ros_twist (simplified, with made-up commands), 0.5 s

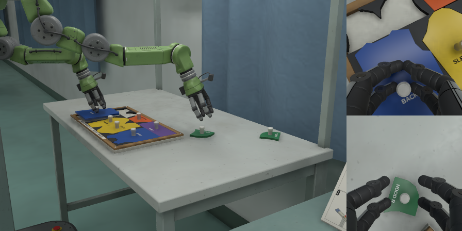R 641 -422 89, 31 -29 -91, -68 -73 0, 40, tips 18 -28 147, 18 28 147, -18 28 147, -18 -28 147. L 368 16 59, 33 -18 -93, -47 -89 0, 0, tips 18 4 146, 18 -9 146, -18 -16 147, -18 16 147. Base. Camera -188 -1602 491, 48 83 -27, 86 -50 -2

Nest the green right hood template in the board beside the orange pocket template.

right_twist: {linear: {x: -0.001, y: 0.001, z: -0.070}, angular: {x: 0.00, y: 0.00, z: 0.00}}
right_gripper: {position: 0.029}
right_thumb: {thumb_x: 0.000, thumb_y: 0.013, thumb_z: 0.000}
right_index: {index_x: 0.000, index_y: -0.010, index_z: 0.000}
right_middle: {middle_x: 0.000, middle_y: -0.012, middle_z: 0.000}
right_ring: {ring_x: 0.000, ring_y: 0.012, ring_z: 0.000}
left_twist: {linear: {x: 0.000, y: 0.001, z: -0.013}, angular: {x: 0.00, y: 0.00, z: 0.00}}
left_gripper: {position: 0.000}
left_thumb: {thumb_x: 0.000, thumb_y: 0.000, thumb_z: 0.000}
left_index: {index_x: 0.000, index_y: 0.000, index_z: 0.000}
left_middle: {middle_x: 0.000, middle_y: 0.000, middle_z: 0.000}
left_ring: {ring_x: 0.000, ring_y: 0.000, ring_z: 0.000}
cmd_vel: {linear: {x: 0.000, y: 0.000}, angular: {z: 0.000}}
